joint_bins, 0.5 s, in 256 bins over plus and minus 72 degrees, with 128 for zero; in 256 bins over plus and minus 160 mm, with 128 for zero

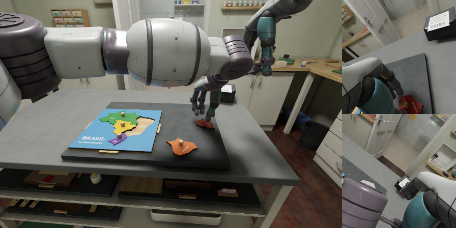R joints 137 56 -65 109 -103 97 -131, 724 -262 278, 0 0 -100, 100 0 0, 119, tips 21 -14 152, 30 130 154, 6 130 155. L joints 142 9 -97 90 69 -92 100, 790 -155 79, -1 1 -100, -94 -34 1, 33, tips 21 -31 153, 30 -84 155, 6 -84 154. Torso joints 279. Camera 269 -5 374, 87 -4 -49, -4 -100 0

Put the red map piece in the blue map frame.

128 128 128 128 128 128 128 255 128 128 128 128 128 128 128 128 128 127 128 128 128 127 128 128 70 128 128 128 128 128 128 128 128 128 128
